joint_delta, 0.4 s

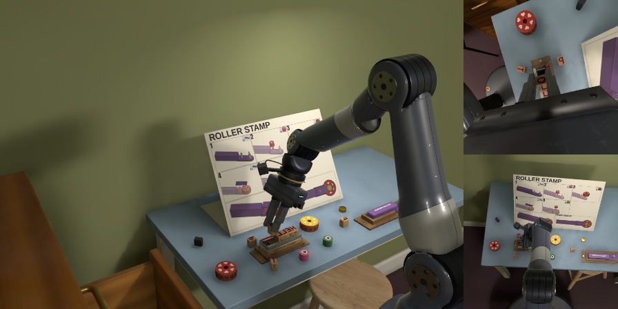R joints 19 30 95 29 58 73, 480 -44 89, 13 40 -91, 95 -32 -1, 21. Torso joints 429. Base. Camera -54 778 743, 57 -70 -42, -78 -63 0

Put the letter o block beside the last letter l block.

R500512508506483489479 B500500500
